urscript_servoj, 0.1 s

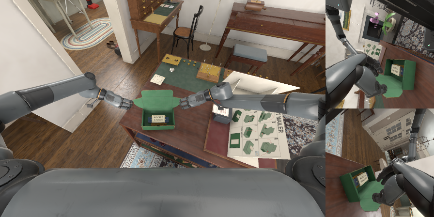R joints 57 69 -99 90 -11 38 26, 511 -147 1037, 37 34 -87, -40 90 18, 34, tips 17 21 123, 26 72 124, 6 72 124, -15 72 121. L joints 45 71 -67 89 144 -56 -140, 518 228 1035, 40 -41 -82, 56 82 -14, 34, tips 17 -22 123, 26 -72 124, 6 -73 125, -15 -73 121. Torso joints 883. Base. Head 0 58. Camera 119 0 1628, 53 0 -85, 0 -100 0
servoj([1.0012, 1.1965, -1.7262, 1.5724, -0.1949, 0.6663, 0.4478]) # right
rq_move(164) # right
set_thumb([0.017, 0.021, 0.123]) # right
set_index([0.026, 0.072, 0.124]) # right
set_middle([0.006, 0.072, 0.124]) # right
set_ring([-0.015, 0.072, 0.121]) # right
servoj([0.7837, 1.2457, -1.1654, 1.5476, 2.5126, -0.9757, -2.4372]) # left
rq_move(164) # left
set_thumb([0.017, -0.022, 0.123]) # left
set_index([0.026, -0.072, 0.124]) # left
set_middle([0.006, -0.073, 0.125]) # left
set_ring([-0.015, -0.073, 0.121]) # left
set_torso([0.883])
set_base([0.000, 0.000, 0.0000])
set_head([-0.0004, 1.0136])

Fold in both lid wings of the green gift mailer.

servoj([1.0512, 1.1311, -1.7487, 1.4321, -0.2417, 0.8284, 0.3872]) # right
servoj([0.7736, 1.1892, -1.1175, 1.4709, 2.4632, -1.0696, -2.5125]) # left
set_thumb([0.017, -0.022, 0.124]) # left
set_index([0.026, -0.072, 0.125]) # left
set_head([-0.0018, 1.0134])
